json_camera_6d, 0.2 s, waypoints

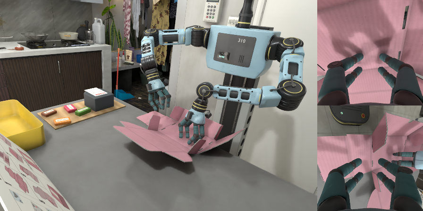R 14 5 1040, 27 96 6, 67 -15 -73, 35, tips 19 -26 131, 19 25 131, -19 25 131, -19 -25 131. L 129 142 921, -28 93 25, 56 37 -74, 34, tips 18 28 130, 19 -22 129, -19 -27 131, -19 27 131. Base. Camera 1334, 8 -91 -40
{"right": {"position": [0.014, 0.005, 1.040], "rotation": [0.694, -0.241, 0.678, 0.665, -0.145, -0.733], "gripper": 0.035, "thumb": [0.019, -0.026, 0.131], "index": [0.019, 0.025, 0.131], "middle": [-0.019, 0.025, 0.131], "ring": [-0.019, -0.025, 0.131]}, "left": {"position": [0.129, 0.142, 0.921], "rotation": [0.781, 0.063, 0.621, 0.560, 0.367, -0.742], "gripper": 0.034, "thumb": [0.018, 0.028, 0.130], "index": [0.019, -0.022, 0.129], "middle": [-0.019, -0.027, 0.131], "ring": [-0.019, 0.027, 0.131]}, "base": [0.000, 0.000, 0.000]}

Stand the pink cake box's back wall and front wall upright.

{"right": {"position": [0.001, -0.016, 0.989], "rotation": [0.696, -0.211, 0.687, 0.715, 0.104, -0.692], "gripper": 0.033, "thumb": [0.019, -0.025, 0.131], "index": [0.019, 0.025, 0.131], "middle": [-0.019, 0.025, 0.131], "ring": [-0.019, -0.025, 0.131]}, "left": {"position": [0.128, 0.152, 0.926], "rotation": [0.779, 0.069, 0.624, 0.558, 0.377, -0.739], "gripper": 0.038, "thumb": [0.019, 0.027, 0.131], "index": [0.019, -0.027, 0.131], "middle": [-0.019, -0.027, 0.131], "ring": [-0.019, 0.027, 0.131]}, "base": [0.000, 0.000, 0.000]}
